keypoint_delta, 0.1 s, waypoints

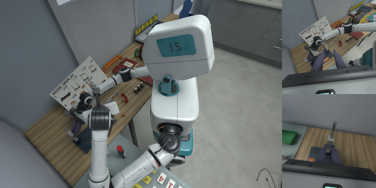R -470 898 378, -42 70 -57, -80 0 60, 19. L -212 595 390, -26 71 66, 93 0 36, 38. Base. Camera 1012, -4 79 61, 100 5 0

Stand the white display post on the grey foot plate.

R500500500515500488485501512 L499500500500500500500500500 B500500500
